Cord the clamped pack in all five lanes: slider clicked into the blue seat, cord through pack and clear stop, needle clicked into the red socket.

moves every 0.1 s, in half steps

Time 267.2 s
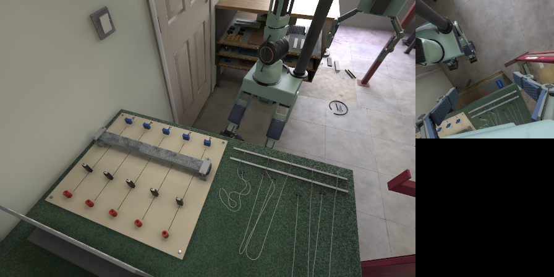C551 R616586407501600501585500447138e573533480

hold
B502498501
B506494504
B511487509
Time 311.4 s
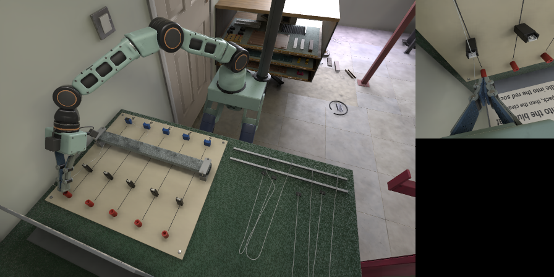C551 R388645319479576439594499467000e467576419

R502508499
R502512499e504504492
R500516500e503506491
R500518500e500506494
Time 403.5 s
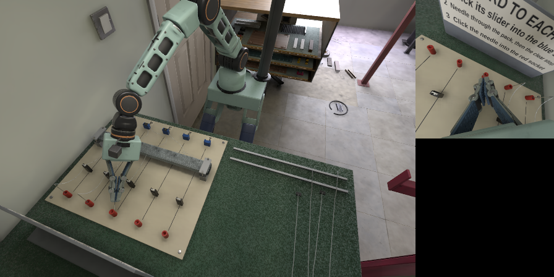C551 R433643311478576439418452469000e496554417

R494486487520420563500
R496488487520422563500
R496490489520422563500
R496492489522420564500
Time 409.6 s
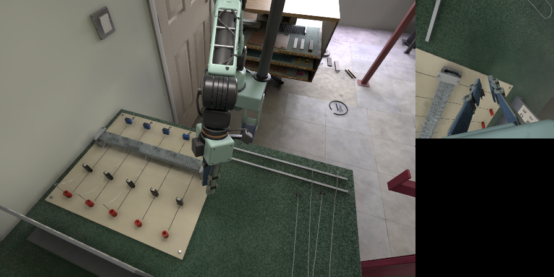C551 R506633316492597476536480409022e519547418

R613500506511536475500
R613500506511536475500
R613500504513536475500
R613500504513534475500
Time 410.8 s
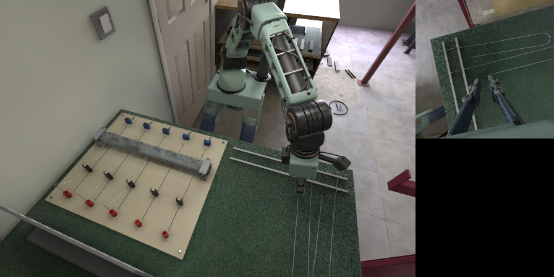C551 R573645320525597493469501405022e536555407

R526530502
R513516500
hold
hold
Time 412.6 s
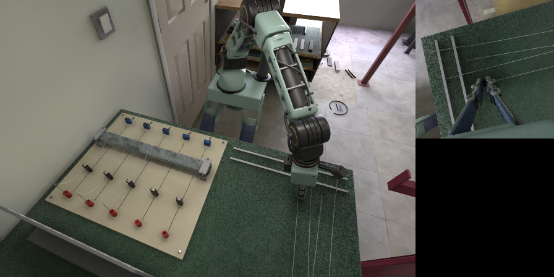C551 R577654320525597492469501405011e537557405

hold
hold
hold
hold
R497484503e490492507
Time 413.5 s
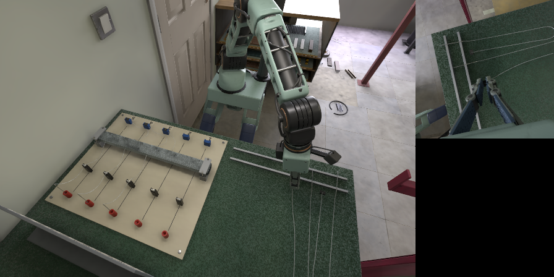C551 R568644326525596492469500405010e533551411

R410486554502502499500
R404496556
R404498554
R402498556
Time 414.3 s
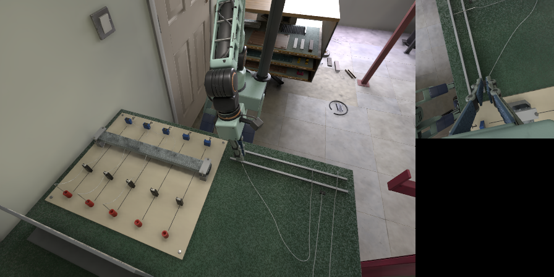C551 R527642350525596491468500405010e521539433

R404498554501502502500
R404498554
R404496556
R404496556
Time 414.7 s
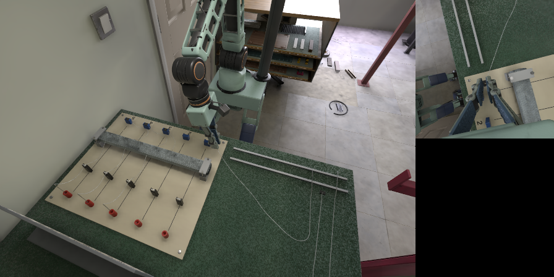C551 R506642362525596491467499406010e518537441

R406498555
R406500555
R409502552
R425510543
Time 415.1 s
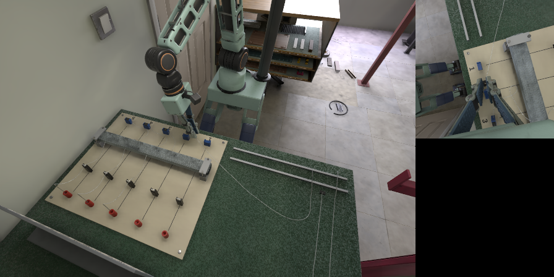C551 R486642373525596491467499406010e514536444

R445518530
R468518517
R484512509
hold
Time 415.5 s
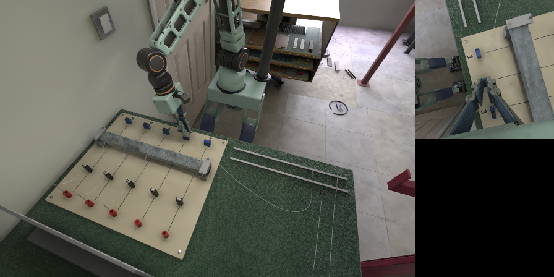C551 R480645377525596491467500406010e511537443

hold
hold
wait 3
R500504500
R500508500
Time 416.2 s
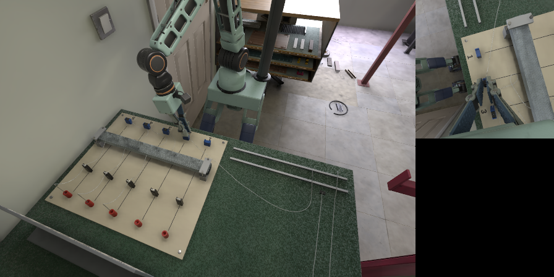C551 R480645377525597491467500406010e511537443

R500510500
R500512500
R500512500
R500514500
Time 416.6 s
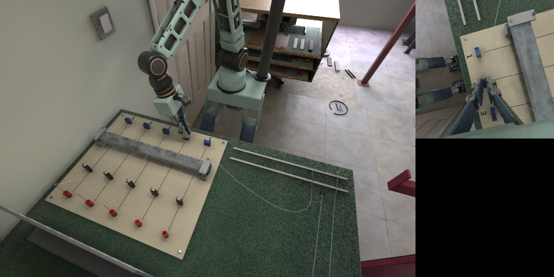C551 R480647377525597491467500406010e511537442

hold
hold
hold
R500504500
R500500500
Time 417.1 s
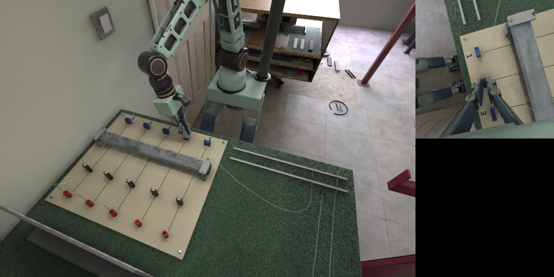C551 R480647377524597491467500406010e511538442

R500498500
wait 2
R500500500
R500500500500502500510
R500500500500502500505
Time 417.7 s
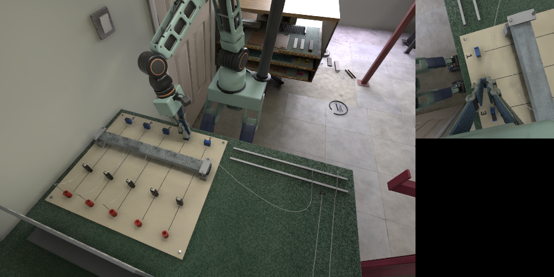C551 R480647377524597491467500406012e511537442

R500500500500500500500
hold
R499498498
R501484497
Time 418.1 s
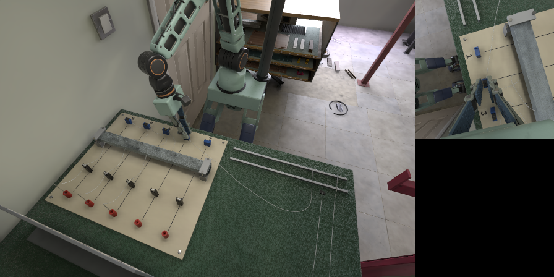C551 R480647377525597491467500406015e511537442

R509470495500498500500
R529466487499488503500
R551474475499480503500
R575486464497468505500
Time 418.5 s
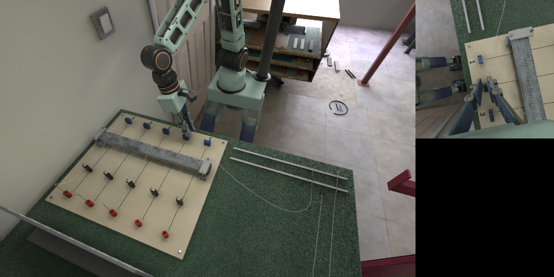C551 R486641374524597492474499403015e514536444

R591496456498460507500
R598500452496456508500
R599500450495456506500
R601500449495454506500
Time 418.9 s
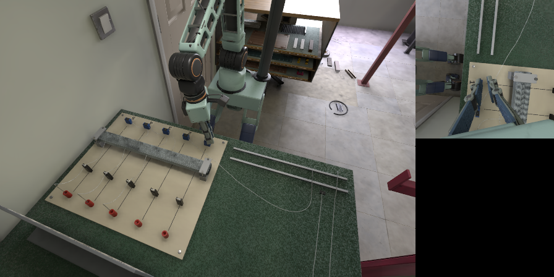C551 R503641365521598497502496400015e518537441

R600500451496454508500
R600500451496456508500
R600500451495456506500
R599500450495456506500
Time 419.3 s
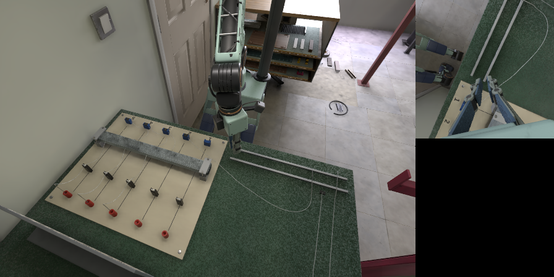C551 R528640353515599501539495408015e522539434

R599500450495454506500
R600500451495456506500
R598500452495456506500
R598500452495456506500e522530445
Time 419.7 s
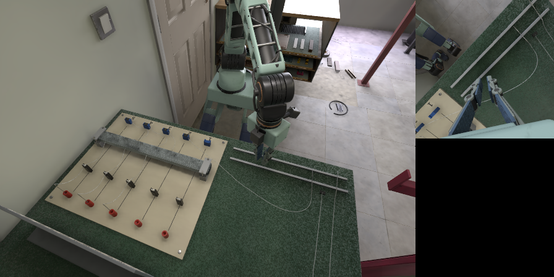C551 R549640343509600502568496427015e527544422

R599502450495454506500
R599502450494456506500
R600502451494458506500
R596512453495462506500
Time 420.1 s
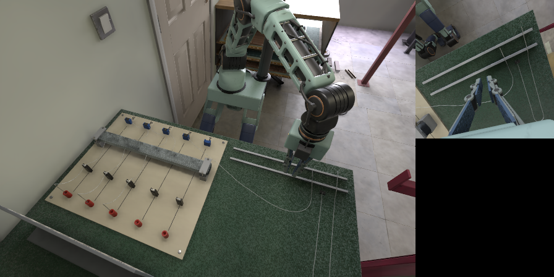C551 R571640332503600501589498454015e535553409

R587528456497468505500
R569538466497480503500
R547540477498492501500
R525526488
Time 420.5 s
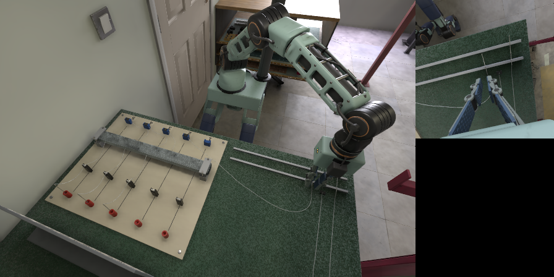C551 R586647325500600501595500468015e544564399

R513516494
R503504497497500499500
hold
hold
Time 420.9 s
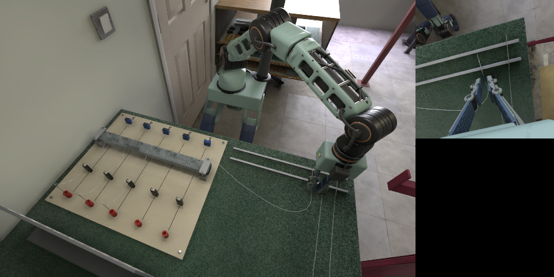C551 R588649324500600500595500469015e545565399

hold
hold
R500514500
R500526500
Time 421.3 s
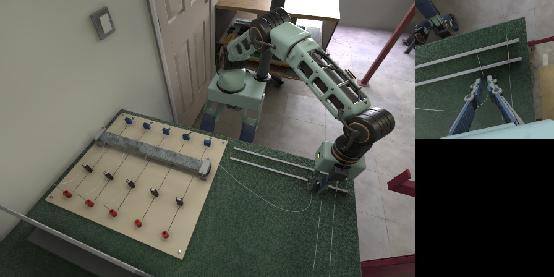C551 R588651324501600500595499468015e545565399

R498526501
R498516501
hold
hold
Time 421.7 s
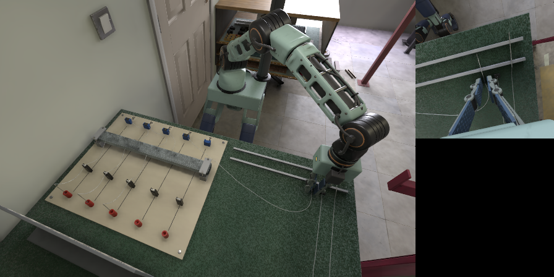C551 R587654324501600500595499468015e545566398

R500500500500500500485
hold
hold
hold
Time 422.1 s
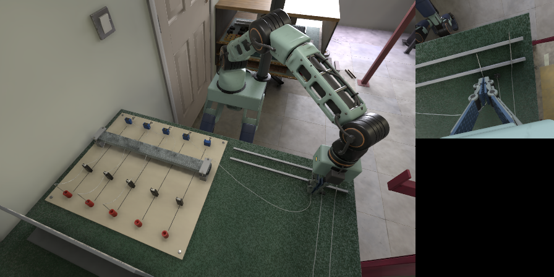C551 R587654324501600500595499468001e545566398

hold
hold
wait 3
R498484501
R493466504500502500500
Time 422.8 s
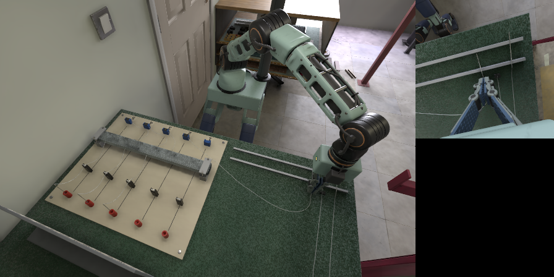C551 R587653324501600500595500468000e545565398

R480452509500514500500
R462454512500532500500
R439464519500556500500
R418474526502576499500
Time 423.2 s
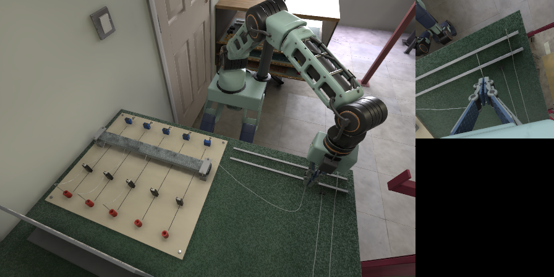C551 R579644326501600499585499447000e541558404

R405478530502590499500
R401480531500596500500
R398482535501598502500
R397486533501596502500
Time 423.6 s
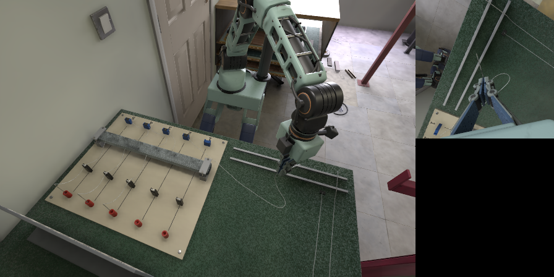C551 R558640333501600499530499405000e535548415

R395490531502598499500
R395494531502598499500
R395496531503598501500
R396500531501596502500
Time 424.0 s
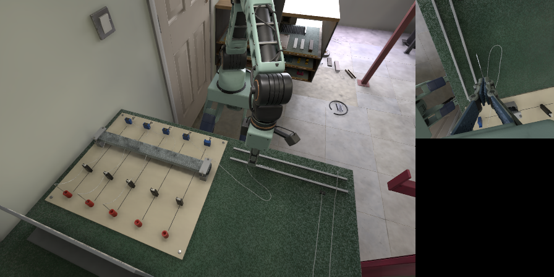C551 R536638340501600500459500409000e531543424

R395500533501594502500
R396500537500590500500
R397500539501588502500
R398500543501584502500
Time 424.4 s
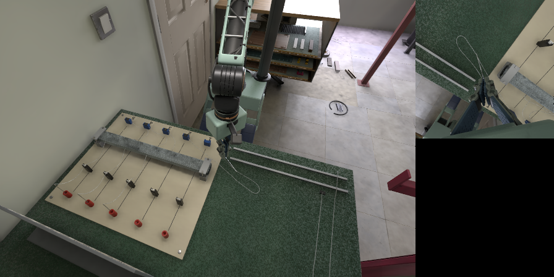C551 R513638348501600499410501456000e527540429

R399502545503582501500e477494520
R402502548500578500500
R407504559500568500500
R421506567501552502500
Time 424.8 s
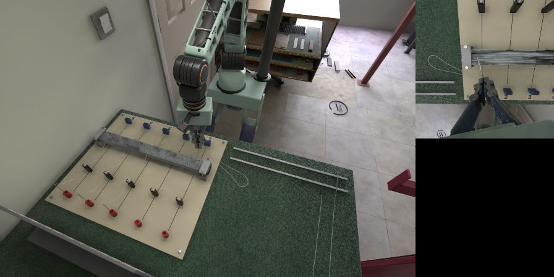C551 R494639357501600499400501507000e523538435

R434508571501536502500
R447510569503524501500
R465520547502514499500
R476528518
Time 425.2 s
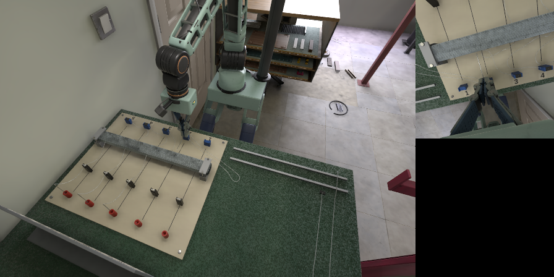C551 R480642372501600499406501533000e521537441

R486526502
R492514496501500502500
R497506497
hold
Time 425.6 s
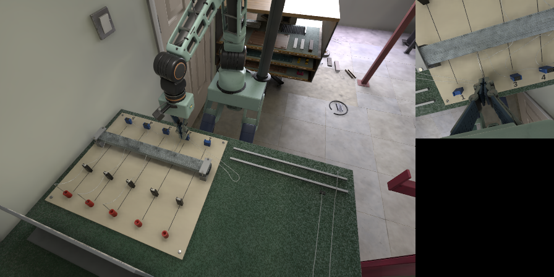C551 R478646372501600500406501533000e520537438

hold
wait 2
R499500496
R497500490
R495502485
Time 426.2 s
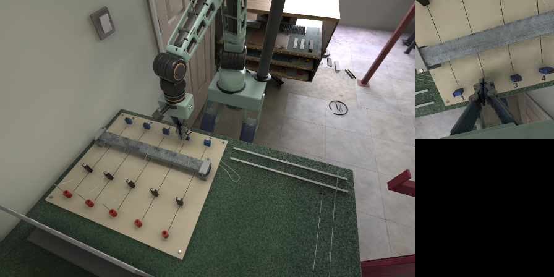C551 R478646371501600500406501533000e520538437

R494500481
R492500473
R489500466
R488500462
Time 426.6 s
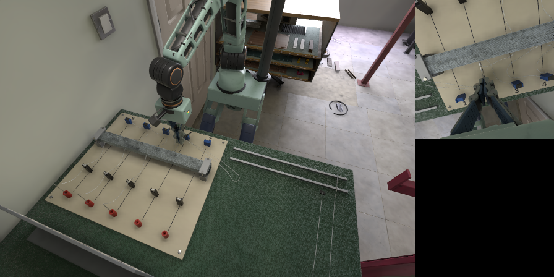C551 R476646366501600500406501533000e519540432

R488500462
R489500464
R488500468
R491500478
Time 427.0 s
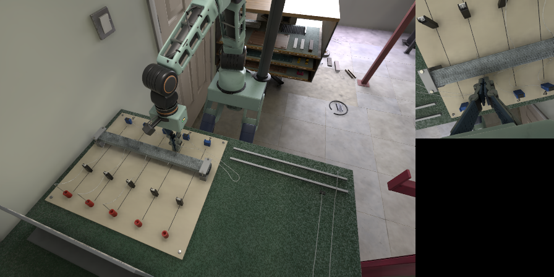C551 R473646358501600500406501533000e517543425

R496500487
hold
hold
hold
hold
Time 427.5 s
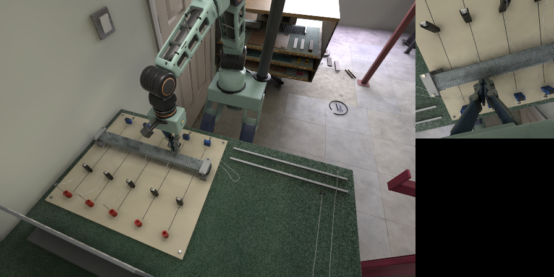C551 R473646356501600500406501533000e517544424

R500500500500500500510
R500500500500500500505
hold
hold
